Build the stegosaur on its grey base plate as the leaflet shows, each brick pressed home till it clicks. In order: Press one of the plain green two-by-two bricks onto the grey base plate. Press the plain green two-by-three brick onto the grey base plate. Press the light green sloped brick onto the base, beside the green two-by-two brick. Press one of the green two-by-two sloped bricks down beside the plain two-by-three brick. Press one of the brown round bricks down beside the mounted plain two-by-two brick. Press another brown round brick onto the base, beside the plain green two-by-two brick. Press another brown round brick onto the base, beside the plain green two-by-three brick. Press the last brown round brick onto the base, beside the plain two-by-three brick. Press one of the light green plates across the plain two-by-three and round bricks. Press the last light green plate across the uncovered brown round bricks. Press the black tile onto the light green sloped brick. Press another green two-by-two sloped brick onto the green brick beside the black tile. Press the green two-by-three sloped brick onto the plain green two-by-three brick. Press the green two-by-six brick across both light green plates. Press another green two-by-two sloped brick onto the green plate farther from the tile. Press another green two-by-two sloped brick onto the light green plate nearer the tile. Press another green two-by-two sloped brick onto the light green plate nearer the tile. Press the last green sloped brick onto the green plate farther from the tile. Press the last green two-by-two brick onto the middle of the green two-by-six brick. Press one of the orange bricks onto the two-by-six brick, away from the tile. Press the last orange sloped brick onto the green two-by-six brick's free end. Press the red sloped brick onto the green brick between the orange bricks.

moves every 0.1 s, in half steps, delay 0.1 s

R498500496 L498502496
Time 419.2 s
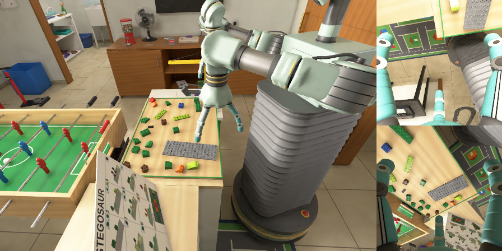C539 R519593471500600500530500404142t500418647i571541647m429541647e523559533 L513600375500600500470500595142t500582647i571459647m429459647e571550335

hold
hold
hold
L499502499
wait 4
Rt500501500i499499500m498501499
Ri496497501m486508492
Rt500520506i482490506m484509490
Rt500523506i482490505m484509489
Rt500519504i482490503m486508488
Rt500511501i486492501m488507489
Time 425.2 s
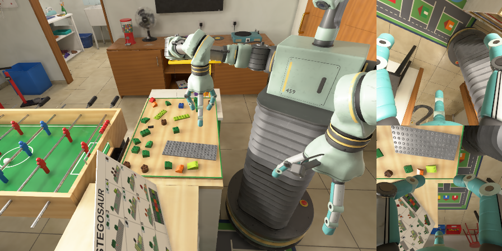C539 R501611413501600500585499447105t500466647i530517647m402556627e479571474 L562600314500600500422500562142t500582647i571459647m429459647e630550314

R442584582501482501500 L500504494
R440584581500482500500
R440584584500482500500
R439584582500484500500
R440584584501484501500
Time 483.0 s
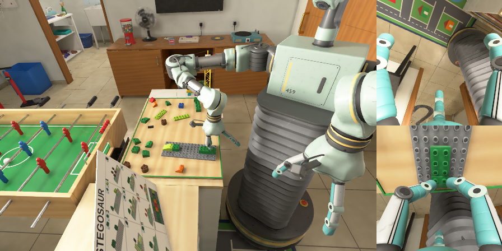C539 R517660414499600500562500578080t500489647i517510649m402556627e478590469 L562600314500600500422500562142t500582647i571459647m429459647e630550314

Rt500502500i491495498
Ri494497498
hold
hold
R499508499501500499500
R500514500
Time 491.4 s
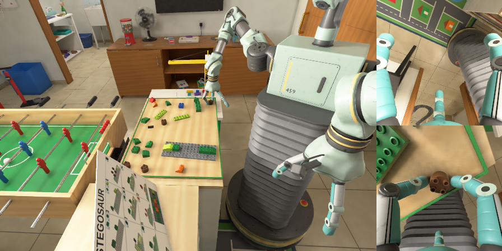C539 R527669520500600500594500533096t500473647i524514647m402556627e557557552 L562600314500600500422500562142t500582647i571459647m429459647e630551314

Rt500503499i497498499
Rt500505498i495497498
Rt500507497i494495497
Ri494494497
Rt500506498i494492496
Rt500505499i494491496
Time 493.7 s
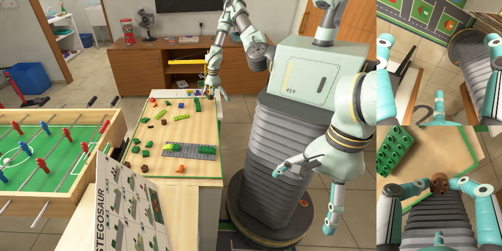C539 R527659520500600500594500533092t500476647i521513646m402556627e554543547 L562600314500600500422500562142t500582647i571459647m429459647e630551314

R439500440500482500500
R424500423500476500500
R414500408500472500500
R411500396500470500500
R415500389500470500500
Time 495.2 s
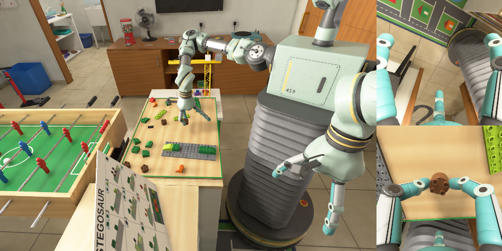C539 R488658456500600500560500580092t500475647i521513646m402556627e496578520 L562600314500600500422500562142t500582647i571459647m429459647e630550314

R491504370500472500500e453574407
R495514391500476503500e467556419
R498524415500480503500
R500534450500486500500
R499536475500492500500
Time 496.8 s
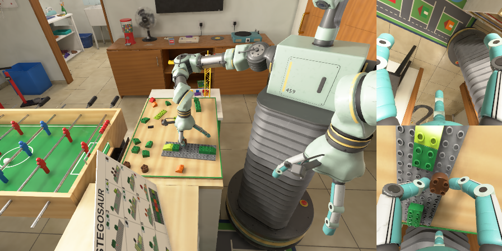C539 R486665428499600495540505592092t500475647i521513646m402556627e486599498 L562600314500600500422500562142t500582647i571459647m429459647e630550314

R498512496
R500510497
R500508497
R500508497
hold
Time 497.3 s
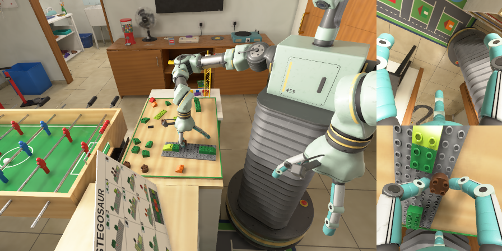C539 R486666428498600495540505592092t500475647i521513646m402556627e486599498 L562600314500600500422500562142t500582647i571459647m429459647e630550314

hold
hold
Rt500486500i509505500
Rt500486499i508505499
Rt500486498i508505498
Rt500496499i506504500
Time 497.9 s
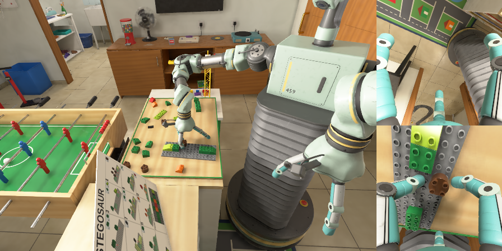C539 R486667428499600495540505592106t500462646i528517644m402556627e486600498 L562600314500600500422500562142t500582647i571459647m429459647e630550314

Rt500503501i503501502
Ri500499502
Rt500504501
R500502497
hold
hold
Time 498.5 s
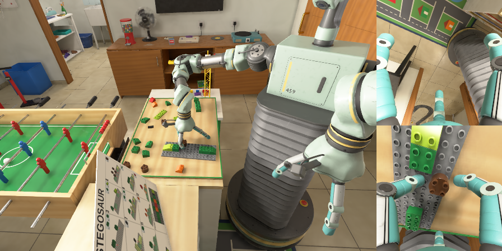C539 R486667428499600495540505592105t500466647i529517646m402556627e486600498 L562600314500600500422500562142t500582647i571459647m429459647e630550314

R500490497
R500476497
R498466496503500500500
R496466496506500500500
R491474495507500498500
R487484493508500497500
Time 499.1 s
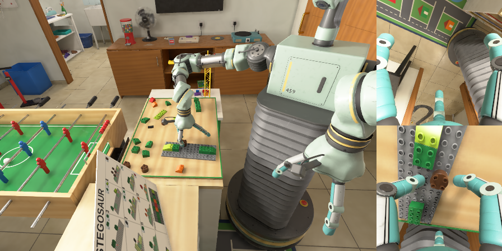C539 R486662428499600496539504592104t500466647i529517646m402556627e486598498 L562600314500600500422500562142t500582647i571459647m429459647e630550314

R490494493
hold
hold
hold
Rt500510500i491495501
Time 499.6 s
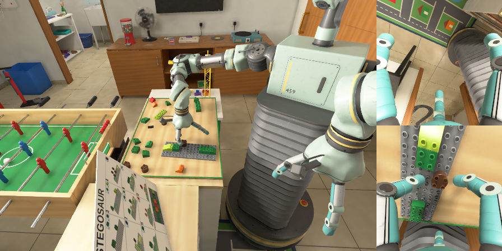C539 R484660428500600500539500592104t500466647i529517646m402556627e485598496 L562600314500600500422500562142t500582647i571459647m429459647e630550314

Rt500508504i493496502
Rt500508504i493496502
Rt500512501i493496502
Rt500517497i493496501
Rt500514496i491495499
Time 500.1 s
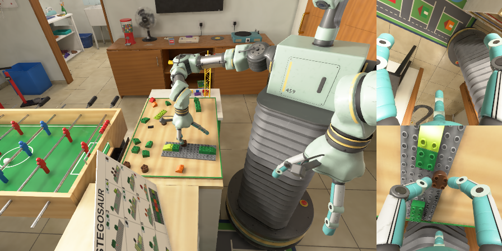C539 R484660428500600500539500592084t500484649i519511649m402556627e485598496 L562600314500600500422500562142t500582647i571459647m429459647e630550314

Ri489494498
Rt500503499i491495498
hold
Ri497498499
hold
hold
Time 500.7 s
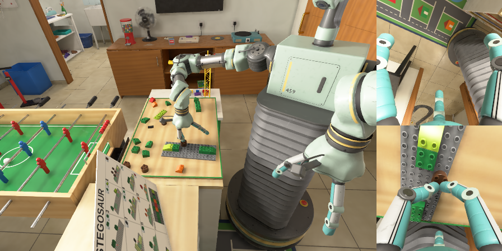C539 R484660428500600500539500592071t500492647i508504647m402556627e485598496 L562600314500600500422500562142t500582647i571459647m429459647e630550314

R500508497
R499514499503500500500
R499522499
R499526499
R500530500
R502536504
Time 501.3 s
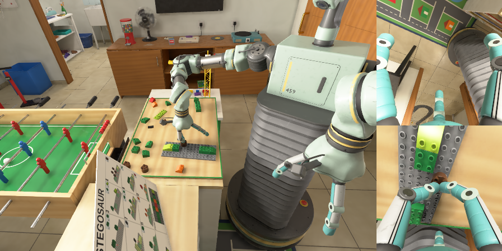C539 R484663428500600500539500592069t500493646i507505647m402556627e485599495 L562600314500600500422500562142t500582647i571459647m429459647e630550314

R502534504t500498502
Rt500496504
R503532506t500494505i502497500
Rt500491506i503496501
R503526506t500489506i501497500
R503520506t500488506i500498500
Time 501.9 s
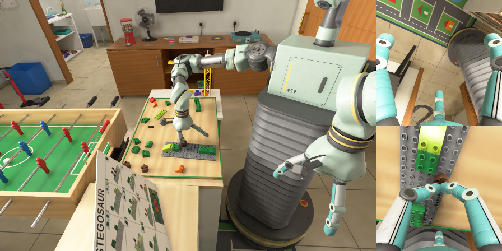C539 R484663427499600498540502592069t500495646i507505647m402556627e485599496 L562600314500600500422500562142t500582647i571459647m429459647e629550314

R501512501t500487506
R500502500t500488505
R500492497t500489503
R500482497t500492501
Rt500498498
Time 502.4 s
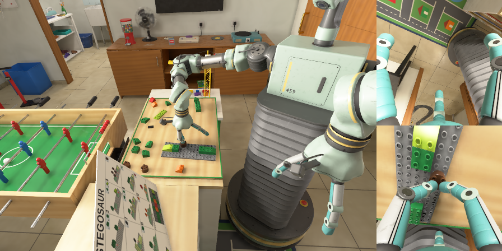C539 R484661428500600500540500592075t500484649i507504647m402556627e485599495 L562600314500600500422500562142t500582647i571459647m429459647e630550314

R501488496t500506498
Rt500506499
Rt500505500
hold
hold
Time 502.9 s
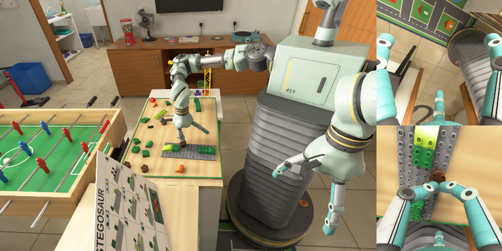C539 R484659428500600501540499592071t500491647i507504647m402556627e485598495 L562600314500600500422500562142t500582647i571459647m429459647e630550314

Rt500491498i507504500
hold
Rt500490498i507504499
Rt500485501i507504499
Rt500484501i508504499
Ri509505500
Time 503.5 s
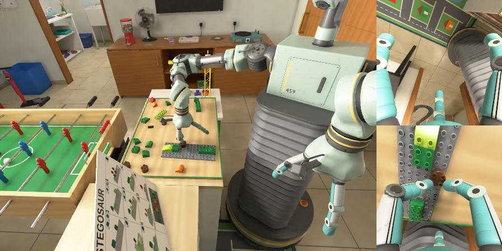C539 R484659428500600501539499592085t500478645i515508646m402556627e485598495 L562600314500600500422500562142t500582647i571459647m429459647e630550314

Ri511506501
Ri510506501
hold
hold
R488502513500506500500
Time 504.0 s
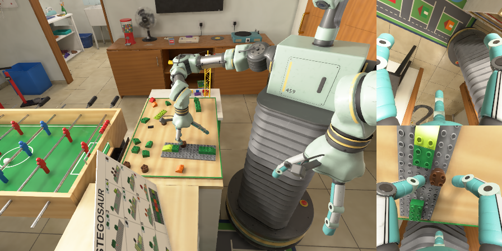C539 R484659428500600501539499592103t500466646i528516646m402556627e485598495 L562600314500600500422500562142t500582647i571459647m429459647e630550314

R477504530500516500500
R462504555500526500500
R454504572500536500500
R444504585500540500500
R440504592500544500500
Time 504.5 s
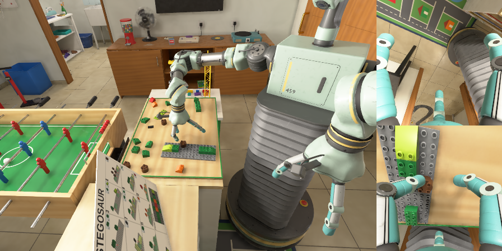C539 R478660438500600500554500584104t500466646i530517647m402556627e488592505 L562600314500600500422500562142t500582647i571459647m429459647e630550314

R438504592500546500500
R438504595500546500500
R439504594500546500500
R440504592500544500500
R444502582499540501500
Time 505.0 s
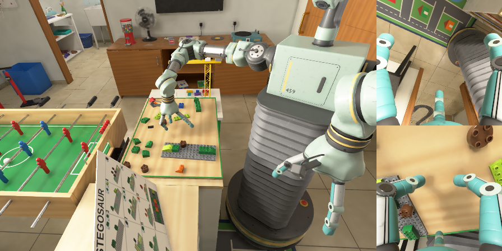C539 R466661457501600500576499565104t500466646i530517647m402556627e493583515 L562600314500600500422500562142t500582647i571459647m429459647e630550314

R453502571501534501500
R463502553501526501500
R474502536501518501500
R484502520
R493502507500506500500
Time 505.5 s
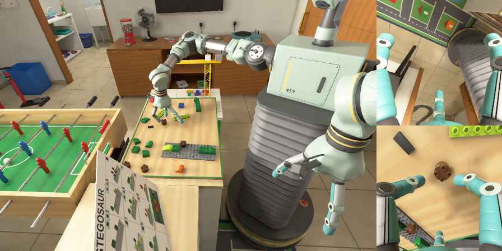C539 R456661472500600500590500544104t500466646i530517647m402556627e497577520 L562600314500600500422500562142t500582647i571459647m429459647e630550314

R497502500500502500500
hold
hold
R503510494
R505520494503502500500
R504532496
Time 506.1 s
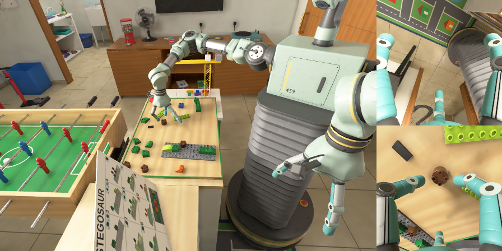C539 R456662473500600500591500542104t500466646i530517647m402556627e496577520 L562600314500600500422500562142t500582647i571459647m429459647e630550314

R503538497
R500534497
R500526497
R498516496
hold
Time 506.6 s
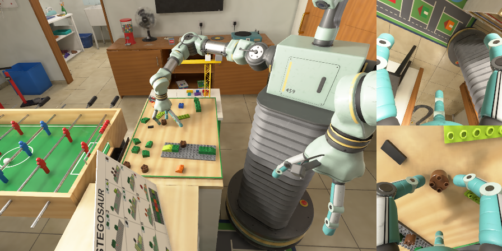C539 R457668473500600501591500541104t500466646i530517647m402556627e496579519 L562600314500600500422500562142t500582647i571459647m429459647e630550314

R500504497
hold
hold
hold
Rt500509500i492495500
hold
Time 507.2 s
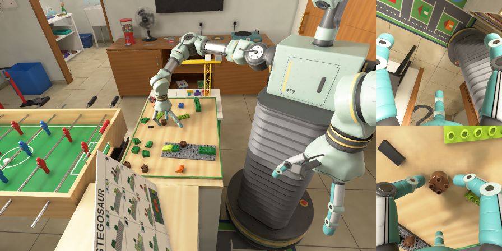C539 R457669473500600501591500541104t500467646i529517647m402556627e495579519 L562600314500600500422500562142t500582647i571459647m429459647e630550314

hold
hold
Rt500504500i497498500
Rt500506499i495498500
Rt500508499i494497499
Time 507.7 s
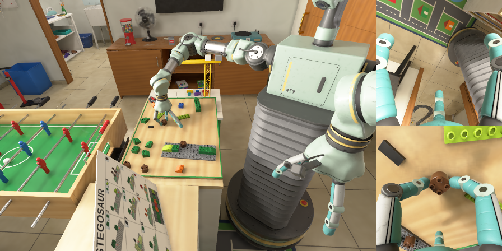C539 R457668473500600501591500541093t500476647i522514647m402556627e495579519 L562600314500600500422500562142t500582647i571459647m429459647e630550314

Rt500507498i493495498
Rt500505498i493493497
Rt500503497i494490495
hold
hold
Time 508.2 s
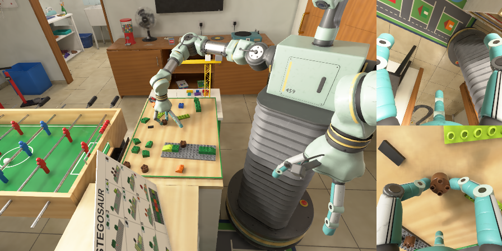C539 R457669473500600501591500541092t500475646i521513646m402556627e495579519 L562600314500600500422500562142t500582647i571459647m429459647e630550314

R498492496
R498480496
R498464496
R500456497
R500458497
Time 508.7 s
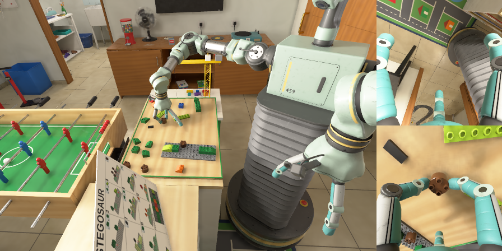C539 R457664473500600501591500541092t500475646i520513646m402556627e496577520 L562600314500600500422500562142t500582647i571459647m429459647e630550314

R500466497
hold
R498492496
hold
hold
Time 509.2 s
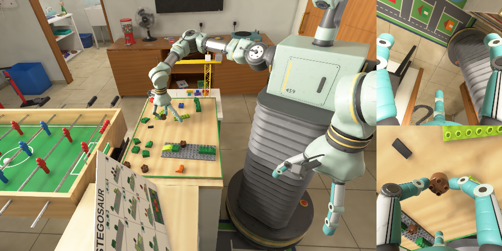C539 R457659473500600501591500541092t500475646i520513646m402556627e497576521 L562600314500600500422500562142t500582647i571459647m429459647e630550314

hold
R506500476500502500500
R516500451500506500500
R529500420500508500500
R537498397500512500500
R545498380500514500500
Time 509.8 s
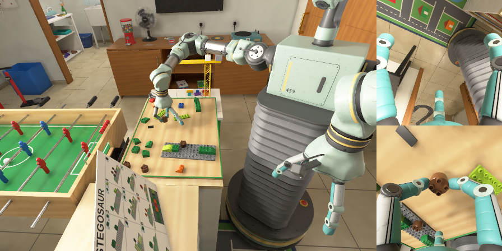C539 R460659465500600500592500538092t500475646i521513646m402556627e495578519 L562600314500600500422500562142t500582647i571459647m429459647e630550314

R549498370500514500500
R550498368500514500500e467556436
R550498368500514500500
R550496368500516500500
R550498368500516500500
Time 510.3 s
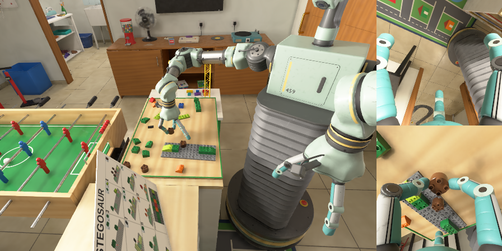C539 R471658435500600500596500527092t500475646i520513646m402556627e486595500 L562600314500600500422500562142t500582647i571459647m429459647e630550314

R550498371500516500500
R546502378500514500500
R538514398500512500500
R529526423500510500500
R517536453
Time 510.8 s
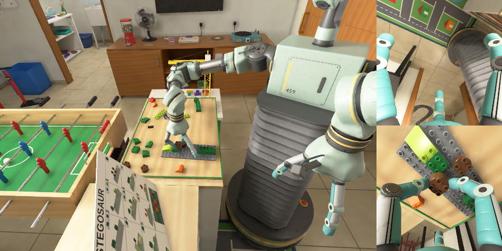C539 R481659412500600500599500517092t500475646i520513646m402556627e482605479 L562600313500600500422500562142t500582647i571459647m429459647e630550314

R508536477
R503526491
hold
hold
R500504497
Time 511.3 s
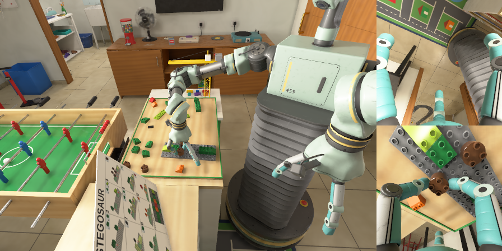C539 R482664409500600500599500516092t500475646i520513646m402556627e482608476 L562600314500600500422500562142t500582647i571459647m429459647e630550314

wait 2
R501504499502502504500
R504506498502502507500
R504510498
R503512497
R500514497
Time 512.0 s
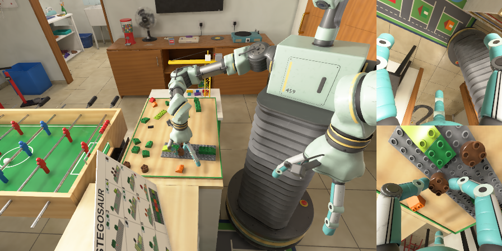C539 R482664409497600501599503515092t500475646i520513646m402556627e483608476 L562600314500600500422500562142t500582647i571459647m429459647e630550314

R500514497
R500512497
R500510497
R498508496
R498508496
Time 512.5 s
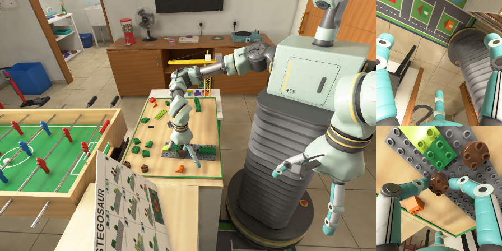C539 R482666409497600501599503515092t500475646i521512646m402556627e483609477 L562600314500600500422500562142t500582647i571459647m429459647e630550314

hold
R500508497
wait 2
Rt500488500i509506500
Rt500485500i508505499
Rt500485499i508505498
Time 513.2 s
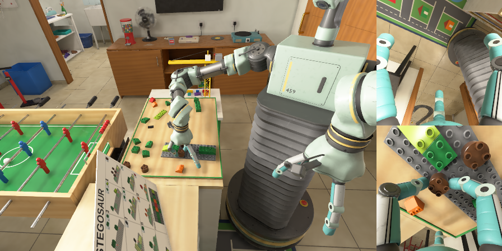C539 R482667409497600501599503515102t500466646i526516645m402556627e483609476 L562600314500600500422500562142t500582647i571459647m429459647e630550314

Rt500496500i506503500
Rt500504501i503501502
Ri500500502
Rt500504501
Ri498498501
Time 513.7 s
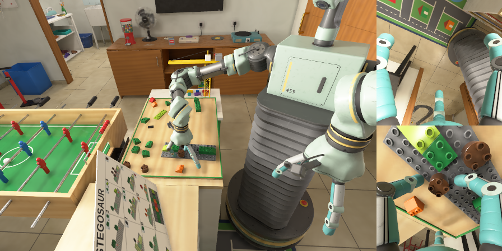C539 R482667409497600501599503515105t500465647i530518646m402556627e483609477 L562600314500600500422500562142t500582647i571459647m429459647e630550314

Ri497497502
Ri497497502
Ri497497502
Ri497497500
Ri498497499
Ri500498497
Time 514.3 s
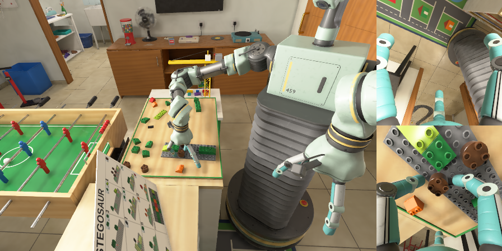C539 R482667409497600501599502515103t500466647i528516648m402556627e483609476 L562600314500600500422500562142t500582647i571459647m429459647e630550314

R498498496i503501497
R500484497i505504497
R499470499i502503500
R499466499499500499500i500501502
R496470502500500497500
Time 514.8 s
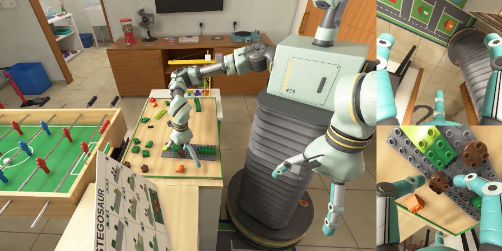C539 R482664409497600501599503515105t500466647i531517645m402556627e482607477 L562600314500600500422500562142t500582647i571459647m429459647e630550314

R492480503500500494500
R492488506
hold
R497500500
hold
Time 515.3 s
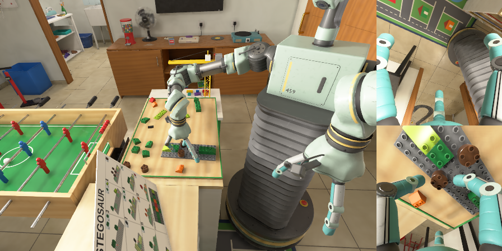C539 R481660411500600500599500515105t500466647i530517647m402556627e482605478 L562600314500600500422500562142t500582647i571459647m429459647e630550314

hold
Rt500511502i493496502
Rt500508504
Rt500510503i493496502
Rt500515499i493496502
Rt500517496i491495500
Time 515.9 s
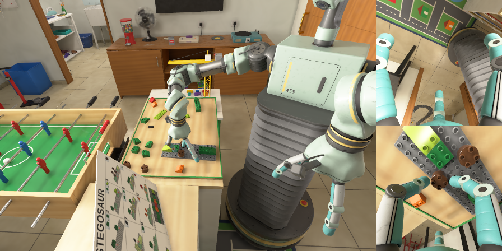C539 R481660411500600500599500515094t500475650i524513649m402556627e482605478 L562600314500600500422500562142t500582647i571459647m429459647e630550314

Ri490494499
Ri488493497
hold
hold
R499508499
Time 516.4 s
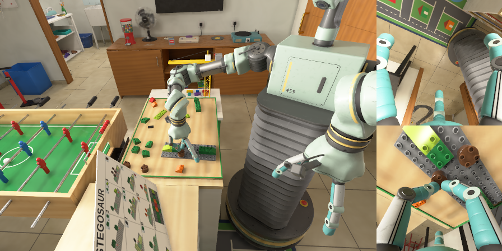C539 R481660411500600500599500515071t500492646i509505647m402556627e482605478 L562600314500600500422500562142t500582647i571459647m429459647e630550314

R499514499501500499500
R499522499
R500526497
R500532500
R500538503t500500501i500499500
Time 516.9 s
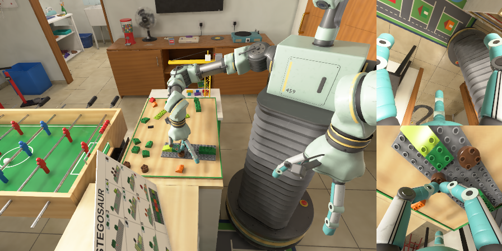C539 R481662411500600501599500515070t500492646i507504646m402556627e482607478 L562600314500600500422500562142t500582647i571459647m429459647e630550314

R501534501
Rt500497503i502498501
Rt500495505i504497502
Rt500493506i505496502
R506528500t500491506i506495502
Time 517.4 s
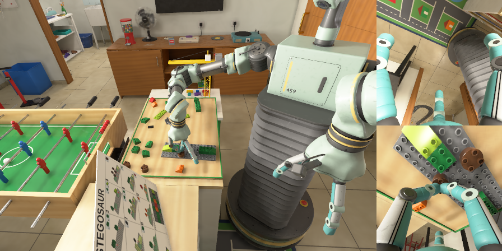C539 R480663411499600499599501515068t500495646i506505647m402556627e482607479 L562600314500600500422500562142t500582647i571459647m429459647e630550314

R506522500t500489505i503497500
R504514498t500489504i501499500
R503504497t500489503
R501492496t500490502
R500482497t500493500
